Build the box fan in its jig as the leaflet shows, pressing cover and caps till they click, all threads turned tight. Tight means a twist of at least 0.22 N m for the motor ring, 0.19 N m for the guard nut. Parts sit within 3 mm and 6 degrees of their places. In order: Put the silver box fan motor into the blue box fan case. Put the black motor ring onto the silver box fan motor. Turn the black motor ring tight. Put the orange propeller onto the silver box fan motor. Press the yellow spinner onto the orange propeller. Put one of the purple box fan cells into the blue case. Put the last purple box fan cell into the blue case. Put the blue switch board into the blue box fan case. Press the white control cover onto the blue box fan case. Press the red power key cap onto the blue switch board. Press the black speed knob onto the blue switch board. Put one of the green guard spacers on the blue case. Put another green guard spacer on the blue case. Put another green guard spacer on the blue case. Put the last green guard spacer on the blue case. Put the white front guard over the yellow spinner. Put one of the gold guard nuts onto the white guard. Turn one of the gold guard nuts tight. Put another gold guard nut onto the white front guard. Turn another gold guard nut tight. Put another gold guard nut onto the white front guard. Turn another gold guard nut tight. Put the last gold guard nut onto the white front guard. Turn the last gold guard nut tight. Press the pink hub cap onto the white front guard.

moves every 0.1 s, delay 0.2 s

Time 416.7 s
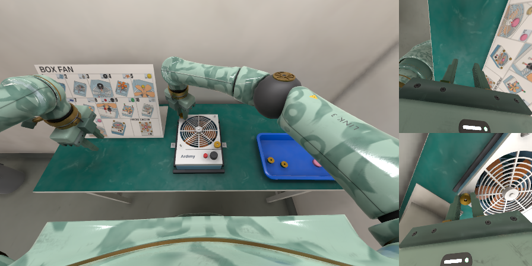C558 R483622346499600500565501424023e542553306 L414610306500600500504500600036e368555250

R500500499500511500500
R500500499500502500500
hold
R501500499500500500510
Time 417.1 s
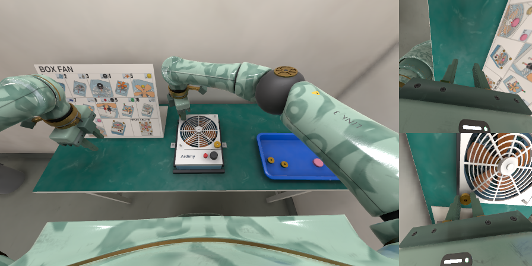C558 R483622346499600500529501404023e542552306 L414609306500600500504500600036e368554250

R501500499500500500509
hold
hold
R499499500500496500500
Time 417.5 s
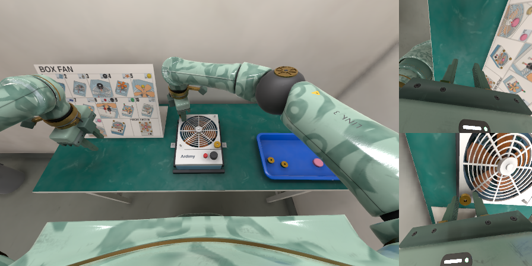C558 R483622346499600500529501404032e542552306 L414609306500600500504500600036e368554250

R499499500500476500500
R500499499500455500500
R501500499501444500500
R501500500501443500500
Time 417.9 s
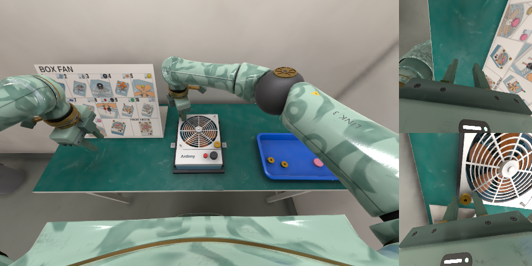C558 R483622346499600500551500414032e542553305 L414609306500600500504500600036e368554250

R500500500501443499500
R499499499501443499500
R500500499500443500500
R501500500500443500500e500501499
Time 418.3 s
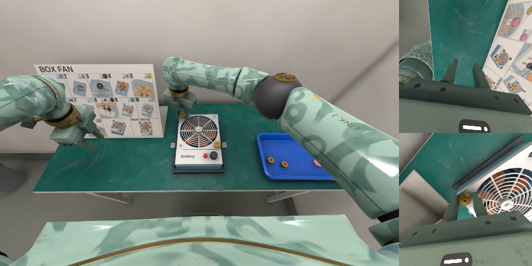C558 R483622346499600500598501483032e542556305 L414609306500600500504500600036e368554250

R500499500501443500500
R500499499501444500500
R500500499501444499500
R500500500501443499500
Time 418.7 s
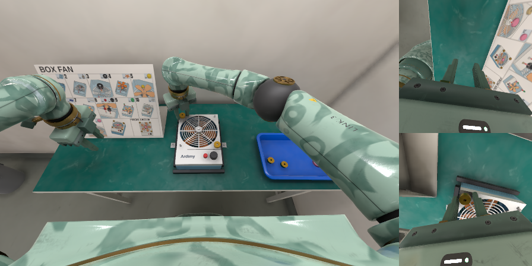C558 R483622346499600500577501563032e542557304 L414610306500600500504500600036e368555250

R500499500500443500500
R500499500500444500500
R500500499501443500500
R500500499501443500500
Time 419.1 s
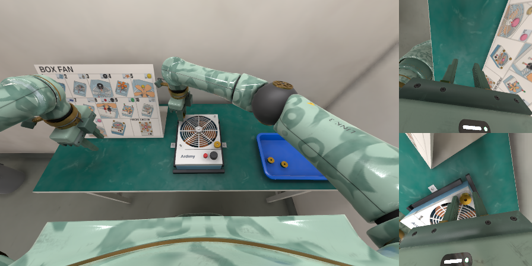C558 R483622346499600500503500600032e542559304 L414610306500600500504500600036e368555250

R501499500501443500500e501500501
R500500500501443500500
R500500500501444500500
R500499499501443499500
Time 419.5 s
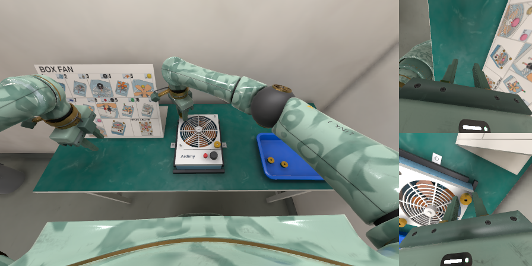C558 R483622346499600500426499568032e542560303 L414609306500600500504500600036e368555250

R500499499501443500500
R500500499500447500500
R501500500500467500500
R500499500501488500500
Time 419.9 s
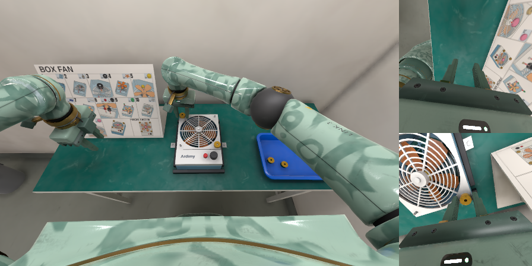C558 R483622346499600500401499490032e541562303 L414609306500600500504500600036e368554250

hold
hold
R501500500500500500468
hold
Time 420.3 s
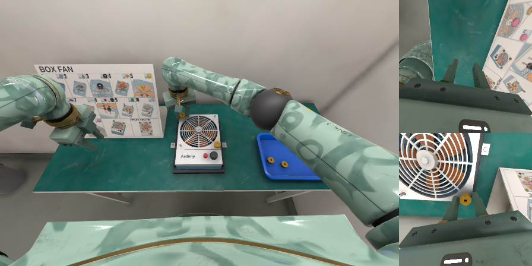C558 R483622346499600500405499470032e542562303 L414609306500600500504500600036e368554250

hold
hold
R500500500500504500500
R500500500499524500500
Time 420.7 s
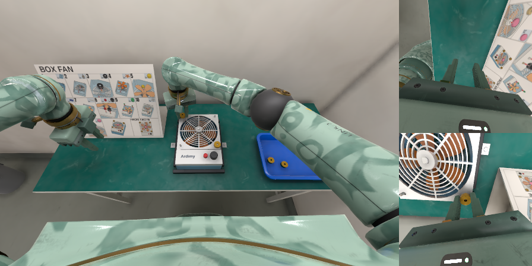C558 R483622346499600500405499470023e542562303 L414609306500600500504500600036e368554250

R500500500499545500500e500495501
R501500500500555500500
R501500500500557500500
R501500500499557500500
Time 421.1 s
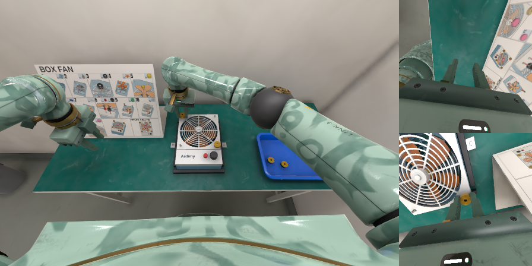C558 R483622346499600500403499526023e542561303 L414609306500600500504500600036e368554250

R501500500499557500500
R501500500500557500500
R501500500499556500500e502495501
R501500499499557500500
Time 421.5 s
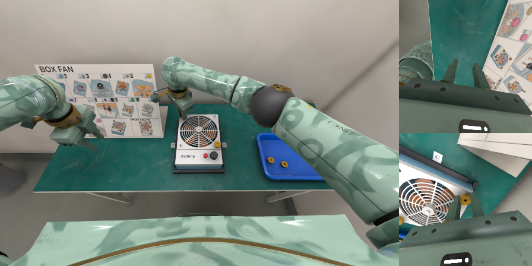C558 R483622346499600500456499590023e542560303 L414609306500600500504500600036e368554250

R501500499499557500500
R501500499499557500500
R501500499499556500500
R501500499499557501500
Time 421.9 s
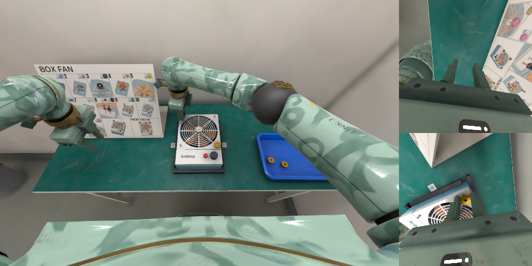C558 R483622346499600501539500592023e542558304 L414609306500600500504500600036e368554250

R501500499499557501500e502494502
R501500499499557501500
R501500499499557501500
R501500499499557501500
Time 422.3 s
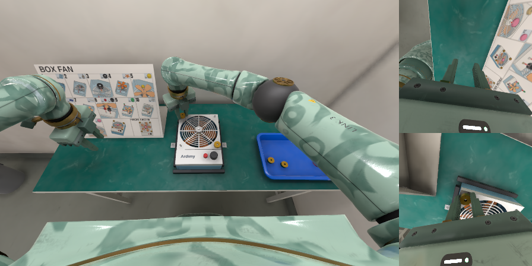C558 R483622346499600501595500531023e542556305 L414609306500600500504500600036e368554250

R501500499499557501500
R501500499499556501500
R501500499499557501500e501493502
R501500499500557500500
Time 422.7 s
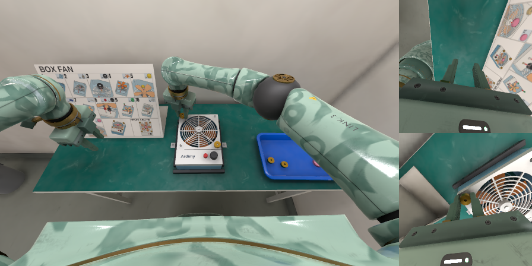C558 R483622346499600500585501448023e542555305 L414609306500600500504500600036e368554250

R500500499500553500500
R500500499500533500500
R500500499500512500500
hold
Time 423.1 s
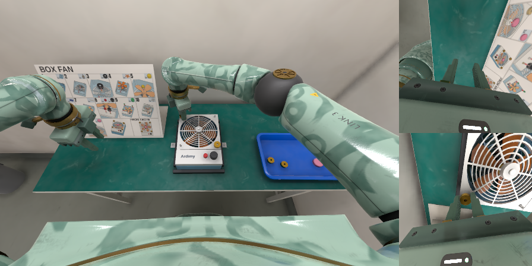C558 R483622346499600500531501405023e542553306 L414609306500600500504500600036e368555250

hold
R500500499500500500510
R500500499500500500509
hold
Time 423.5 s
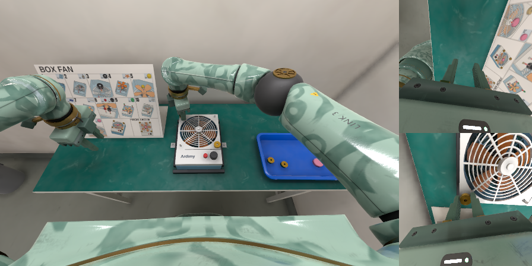C558 R483622346499600500529501404033e542553305 L414609306500600500504500600036e368555250

hold
R501499500500496500500
R501499500500476500500
R500500500500455500500
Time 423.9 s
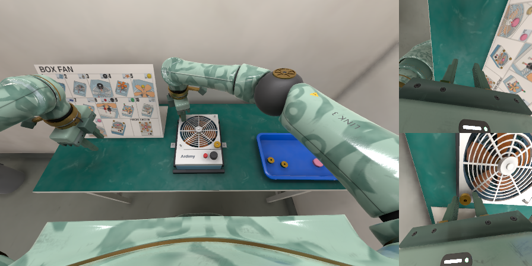C558 R483623346499600500531500405032e542553305 L414609306500600500504500600036e368555250

R500500499500445500500
R500500499501443500500
R500499500501443500500e501502500
R500500499501443500500
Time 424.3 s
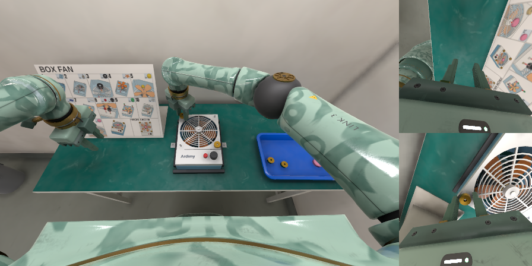C558 R483623346499600500588501452032e542555305 L414609306500600500504500600036e368554250

R500499499500444500500
R500500500500443499500
R500500500501442499500
R500500499501443500500
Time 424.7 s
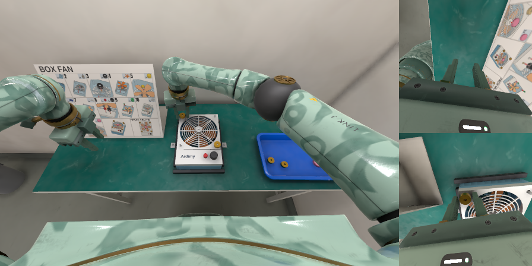C558 R483622346499600500594501535032e542557304 L414609306500600500504500600036e368554250

R501499500501443500500
R501499500501444500500
R500500499501444500500e500500500
R500500499500443499500
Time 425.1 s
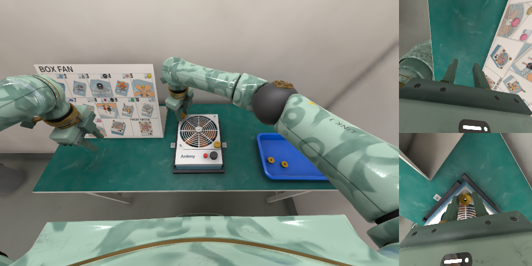C558 R483622346499600500534500594032e542559304 L414609306500600500504500600036e368554250

R500499500500443499500
R500500499501444500500
R500499500501443500500
R500499500501442500500
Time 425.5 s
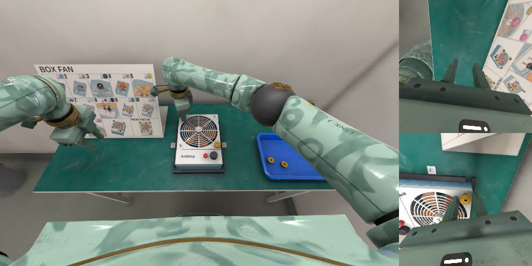C558 R483623346499600500452500588032e542560303 L414610306500600500504500600036e368555250

R500500499500443500500
R500500499501444500500
R500499500501444500500
R500499500501447500500
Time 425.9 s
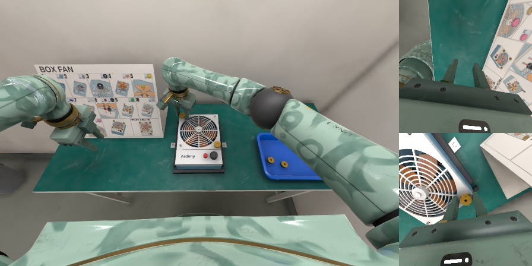C558 R483623346499600500402499521032e542562303 L414610306500600500504500600036e368555250

R500500500500467500500e500499501
R500500499500488500500
hold
hold
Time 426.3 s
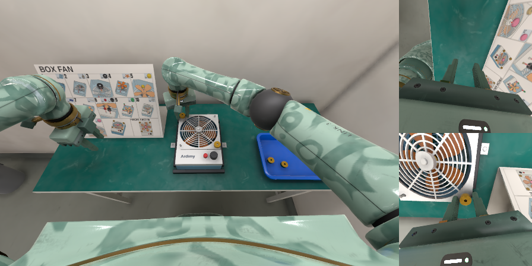C558 R483622346499600500404499470032e542562303 L414609306500600500504500600036e368554250

R501499500500500500468
hold
hold
hold
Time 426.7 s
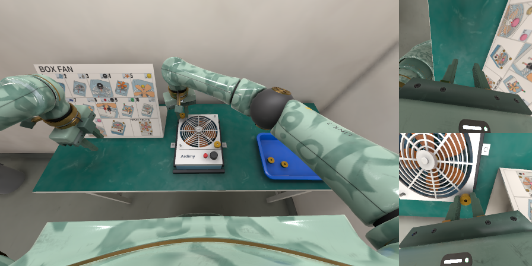C558 R483622346499600500405499470023e542562303 L414609306500600500504500600036e368554250

R500499500500504500500
R500499500500524500500
R500500500500545500500
R500500500500555500500
R501500500499557500500
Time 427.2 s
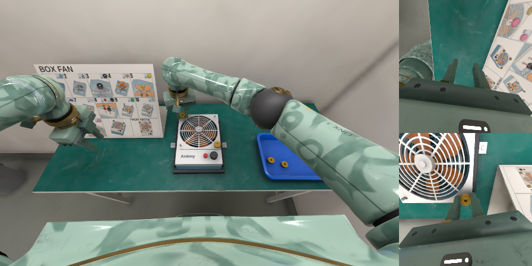C558 R483622346499600500400499494023e542561303 L414609306500600500504500600036e368554250

R501500500499556500500
R501500500500556500500e501494502
R501500500500557500500
R501500500499557500500
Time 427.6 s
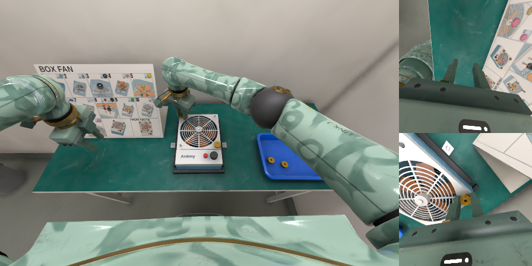C558 R483622346499600500430499571023e542560303 L414609306500600500504500600036e368554250

R502500500499557500500
R502500499499557500500
R502500499499557500500
R502500499499557500500
